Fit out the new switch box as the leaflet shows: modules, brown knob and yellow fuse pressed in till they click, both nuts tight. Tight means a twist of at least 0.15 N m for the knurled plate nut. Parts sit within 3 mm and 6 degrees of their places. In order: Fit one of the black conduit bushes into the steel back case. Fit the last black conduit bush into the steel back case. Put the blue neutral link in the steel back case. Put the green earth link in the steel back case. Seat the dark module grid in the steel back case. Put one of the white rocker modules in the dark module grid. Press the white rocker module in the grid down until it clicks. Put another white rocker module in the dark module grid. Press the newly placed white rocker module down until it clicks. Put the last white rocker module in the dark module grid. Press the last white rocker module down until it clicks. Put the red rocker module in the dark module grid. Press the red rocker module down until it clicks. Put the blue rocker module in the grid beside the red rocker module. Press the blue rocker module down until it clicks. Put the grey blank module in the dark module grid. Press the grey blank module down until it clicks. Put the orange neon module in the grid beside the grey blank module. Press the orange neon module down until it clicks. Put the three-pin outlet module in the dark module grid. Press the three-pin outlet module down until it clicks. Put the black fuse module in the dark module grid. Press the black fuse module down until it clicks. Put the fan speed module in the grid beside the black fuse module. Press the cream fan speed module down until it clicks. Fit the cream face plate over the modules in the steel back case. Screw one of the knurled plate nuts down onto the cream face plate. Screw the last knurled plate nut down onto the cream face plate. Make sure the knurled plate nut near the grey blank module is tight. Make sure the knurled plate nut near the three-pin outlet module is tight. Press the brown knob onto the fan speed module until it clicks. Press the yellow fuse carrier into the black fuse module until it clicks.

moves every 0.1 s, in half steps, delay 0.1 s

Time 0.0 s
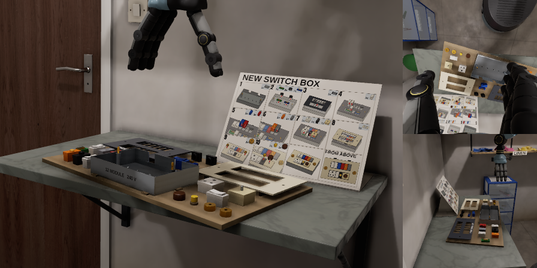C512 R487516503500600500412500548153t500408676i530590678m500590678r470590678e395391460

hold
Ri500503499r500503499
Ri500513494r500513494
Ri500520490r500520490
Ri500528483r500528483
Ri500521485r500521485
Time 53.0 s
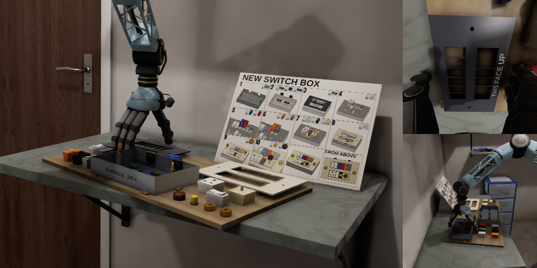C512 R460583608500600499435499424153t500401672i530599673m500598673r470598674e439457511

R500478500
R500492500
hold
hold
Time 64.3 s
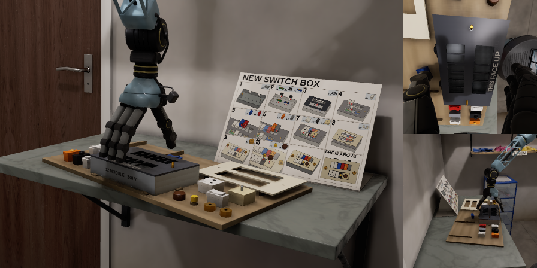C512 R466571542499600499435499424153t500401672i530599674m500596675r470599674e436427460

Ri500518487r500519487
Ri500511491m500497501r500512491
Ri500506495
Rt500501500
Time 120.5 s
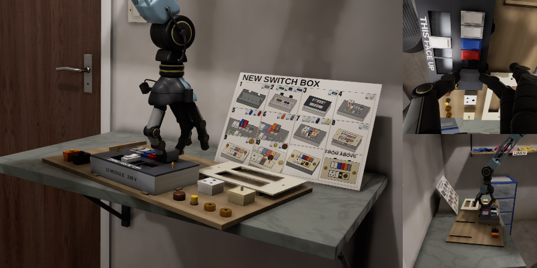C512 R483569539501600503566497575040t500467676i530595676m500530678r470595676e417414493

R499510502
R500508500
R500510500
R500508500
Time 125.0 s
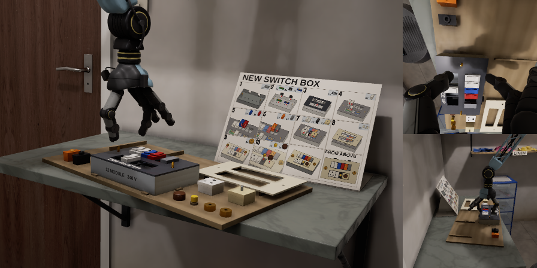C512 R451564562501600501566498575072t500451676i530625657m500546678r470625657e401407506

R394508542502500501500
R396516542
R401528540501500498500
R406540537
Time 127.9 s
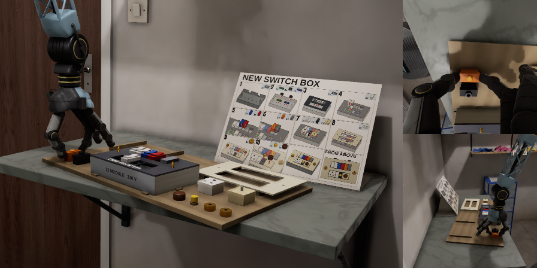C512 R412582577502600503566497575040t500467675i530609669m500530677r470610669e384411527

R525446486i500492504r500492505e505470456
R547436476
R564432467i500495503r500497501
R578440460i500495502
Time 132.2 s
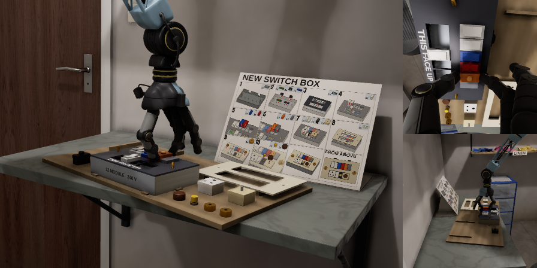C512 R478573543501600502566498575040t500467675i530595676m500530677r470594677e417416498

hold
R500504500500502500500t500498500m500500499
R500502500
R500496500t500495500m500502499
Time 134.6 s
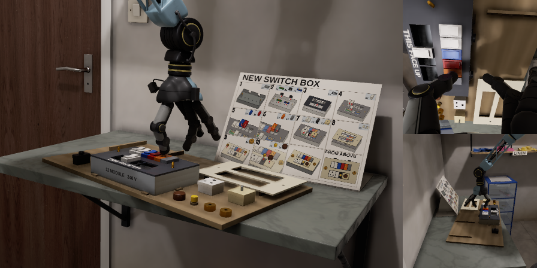C512 R486570551499600499567502574059t500459676i530624657m500541678r470625657e419420503

R512456481502550499500t500495500
R515458477501564498500t500501499m500501500
R518464474501572498500t500504499
R517466476501574498500
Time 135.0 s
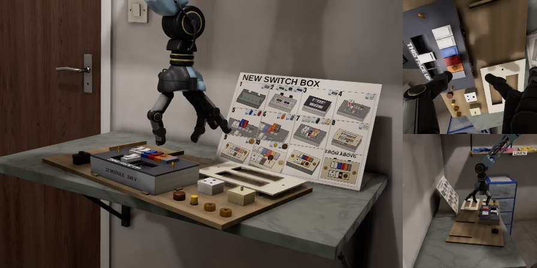C512 R488562547500600500588500547074t500448677i530624657m500545678r470625657e414416502

R520472475500574500500
R518482474500574500500
R520492475500574500500
R518496474500574500500
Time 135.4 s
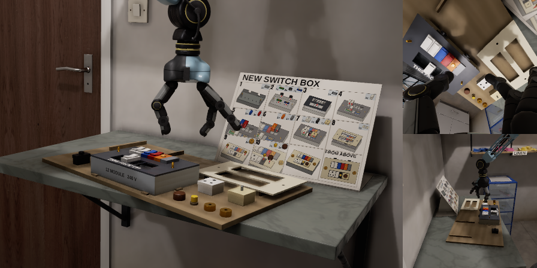C512 R492557542501600500600499494071t500451676i530624657m500545678r470625657e410413505

R518498474498574499500
R520500475498572499500
R519500476499572498500
R520500475499574498500
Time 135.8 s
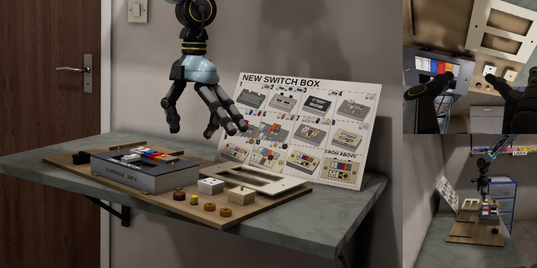C512 R496556536501600499582499443071t500451676i530624657m500545678r470625657e409415509

R518500474498574499500
R518502474500572500500
R520506475500572500500e506516516
R518510474498574499500e507520519
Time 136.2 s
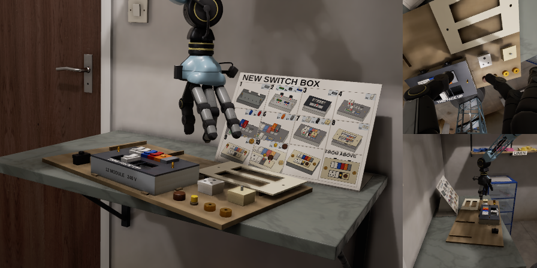C512 R500556531501600498540498408071t500451676i530624657m500545678r470625657e408418514

R518526474498574499500
R520542475498574499500
R520554475498574499500
R518558474500572500500
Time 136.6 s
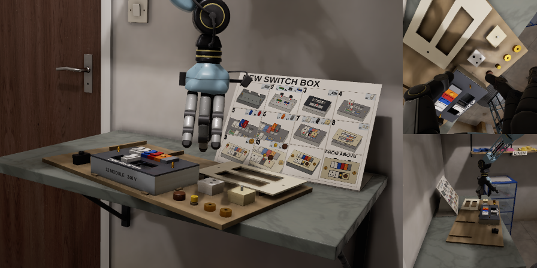C512 R504561525499600497486497401071t500451676i530624657m500545678r470625657e411424519

R517556478500564500500
R514550479500554500500
R508538486498538499500
R504526493499522498500
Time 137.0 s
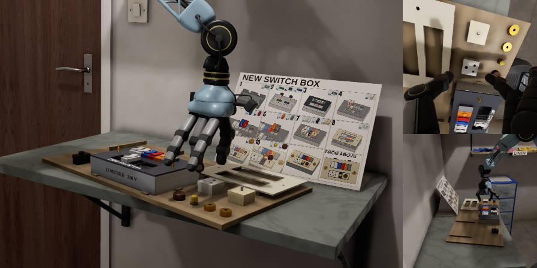C512 R508573520498600498442497418071t500451676i530624657m500546678r470625657e416434524

R502514499501508498500
R501508498
hold
hold
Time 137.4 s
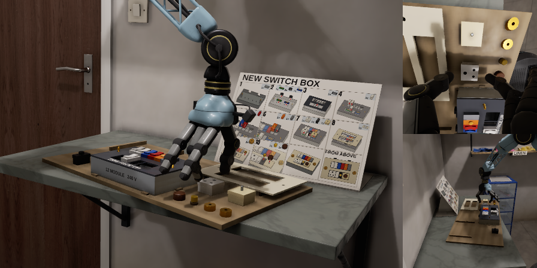C512 R508577519498600498434497425071t500451676i530624657m500546678r470625657e418437525

hold
R500506500t500503500m500496500
R500512500t500507500m500493500
R498520499t500510500m500490500
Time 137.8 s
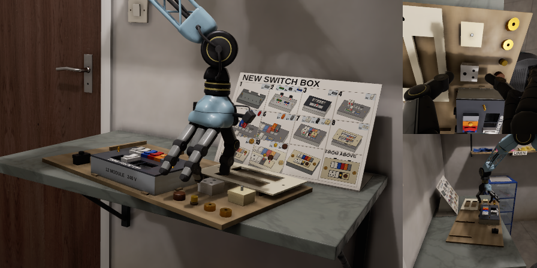C512 R508578519498600498434497425068t500452676i530624657m500544678r470625657e418437525

R498524499t500512500m500489500
R498522499t500512500m500488500
R500514500t500511500m500494500
R500506500t500505500m500495500
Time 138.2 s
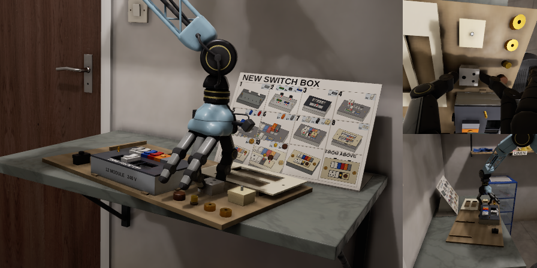C512 R508582519498600498434497425043t500465676i530624657m500531678r470625657e419439526

Rt500501499m500495498
Rt500505498i500495504m500488496r500495505
Rt500510497i500493506m500482494r500493506
Rt500511497i500492506m500482495r500493506
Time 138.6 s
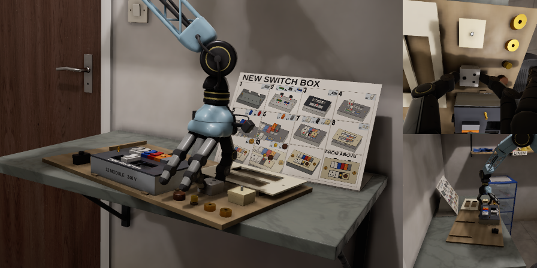C512 R508582519498600498434497425041t500466676i530622659m500530678r470623659e419440526

Rt500511497i500492506r500490508
Ri500492506r500493505
R500492500i500492505r500495503
R498482501i500492505m500482495
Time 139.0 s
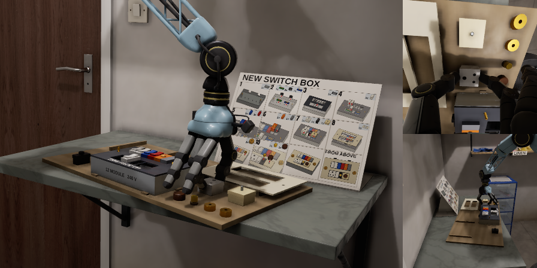C512 R508582519498600498434497425040t500467675i530612667m500529678r470609669e419440525

R486462506i500492505r500501499
R471446512i500492505
R452436521i500492505
R436434527i500492504
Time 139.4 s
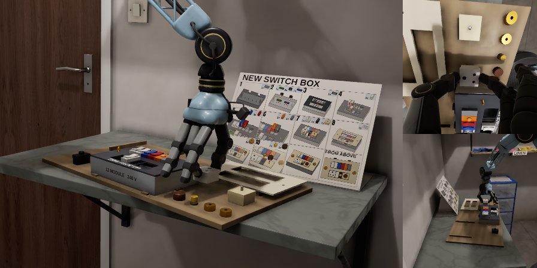C512 R504574521499600498434498425040t500467675i530602673m500529678r470603673e415434526

R421444535
R411460541
R404478543i500498501r500504497
R400492544
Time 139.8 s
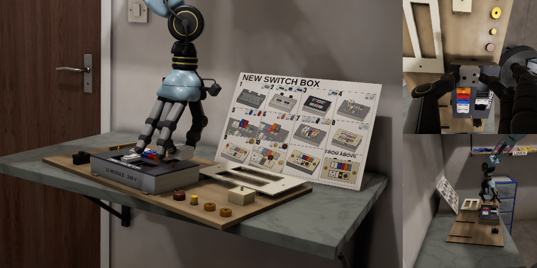C512 R487564529499600498434498425040t500467675i530596676m500529678r470603673e400422527

R397500545
R397504545
R402506544
R412510539
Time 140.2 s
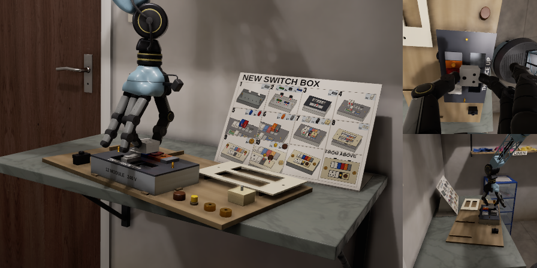C512 R465564538499600498434498425040t500467675i530595676m500529678r470601674e385414530

R433512530
R453514519
R474512511
R488512505499500502500
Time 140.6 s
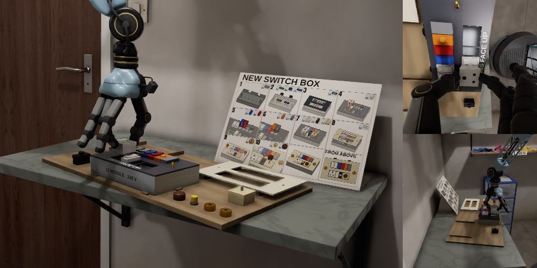C512 R452567543499600498434497425040t500467675i530595676m500529678r470601674e376412533

R498510501
R500506500
hold
R500500500
hold
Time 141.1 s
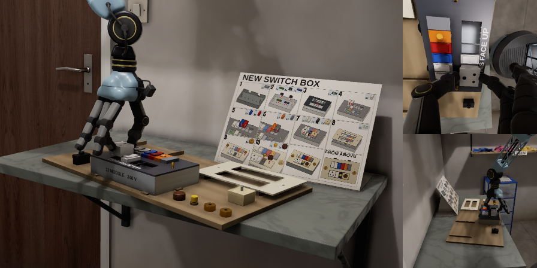C512 R452568544498600497434497425040t500467675i530595676m500529678r470601674e376413534

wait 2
R501500498
R502504499
R502508499501500498500
R502510501
R500510500
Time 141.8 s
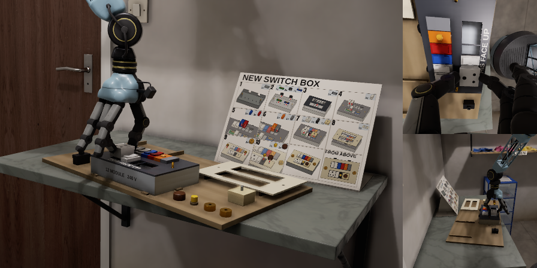C512 R452570544499600498434497425040t500467675i530595676m500529678r470601674e377413534

R498510499502500501500
R498510499
R500510500
R500510500
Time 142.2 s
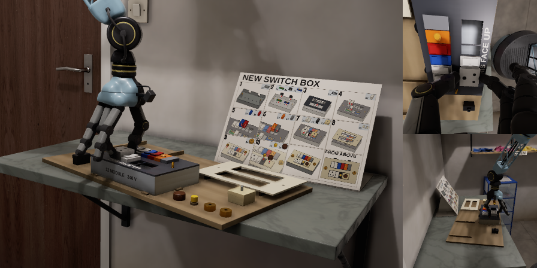C512 R452572544498600498434498425040t500467675i530595676m500529678r470601674e378414534

R500508500
hold
R500502500
hold
hold
